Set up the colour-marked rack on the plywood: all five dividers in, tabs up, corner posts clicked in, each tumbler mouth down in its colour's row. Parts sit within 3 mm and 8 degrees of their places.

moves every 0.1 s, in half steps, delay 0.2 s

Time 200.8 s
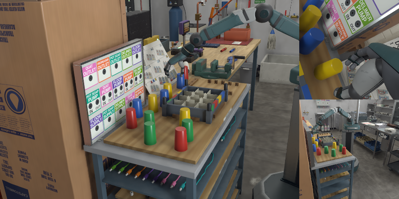C521 R535629680498599515400497505056t515511624i524583626m507583625e646546656

R530502611487534500500
R530508611489532501500
R528518604489530501500
R522528579493524502500
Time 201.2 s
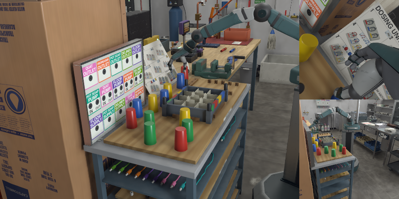C521 R542629703500600505405499531056t515511624i524583626m507583625e648547665

R515538549496514501500
R507526523
R503510509500502500500
hold
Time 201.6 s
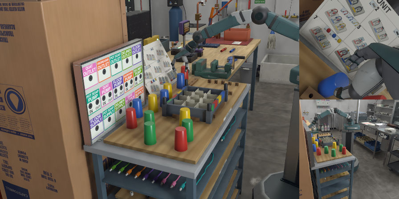C521 R546636717500600500410500544056t515511624i524583626m507583625e647552671

hold
R500512500
R499524502
R499530502
